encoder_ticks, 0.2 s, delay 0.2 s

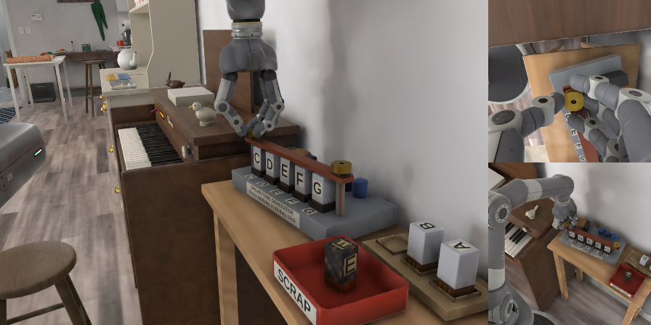R joints -36 25 -20 104 -6 62 -7, 558 177 932, 0 1 -100, 100 3 0, 22, tips 0 -18 174, 30 8 173, 0 27 178, -30 9 173. Torso joints 692. Camera 436 -642 1130, 12 94 -32, 99 -14 -4
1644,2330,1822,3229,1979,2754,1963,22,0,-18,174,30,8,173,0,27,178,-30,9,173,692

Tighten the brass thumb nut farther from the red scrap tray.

1547,2355,1703,3220,2035,2773,2386,8,0,-2,166,30,9,173,0,7,172,-30,9,173,691
